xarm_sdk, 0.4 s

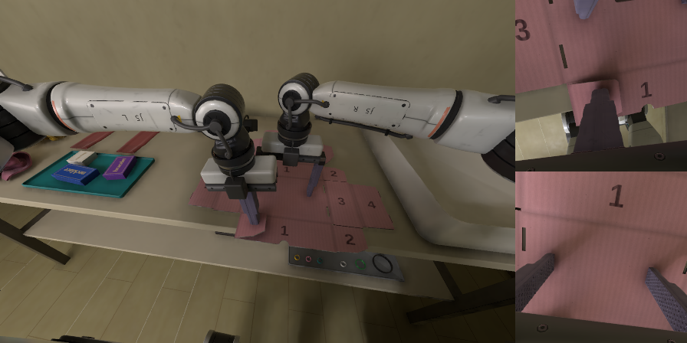R 491 -13 15, 1 0 -100, 1 -100 0, 126. L 377 54 28, 0 -17 -99, 0 -99 17, 0. Base. Head 9 43. Camera 150 12 390, 72 11 -68, 15 -99 0
right.set_servo_cartesian([491.3, -13.1, 14.8, 179.9, -0.5, 0.7])
right.set_gripper_position(834)
left.set_servo_cartesian([376.6, 53.7, 28.1, 170.5, -0.3, -0.1])
left.set_gripper_position(0)
base.move(0.0, 0.0, 0.0)
head.move(8.6, 43.1)

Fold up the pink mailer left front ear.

right.set_servo_cartesian([489.7, -13.1, 1.9, 178.9, -0.1, 0.6])
right.set_gripper_position(850)
left.set_servo_cartesian([377.3, 60.4, 37.0, 170.1, -0.3, -0.1])
left.set_gripper_position(2)
base.move(0.0, 0.1, 0.0)
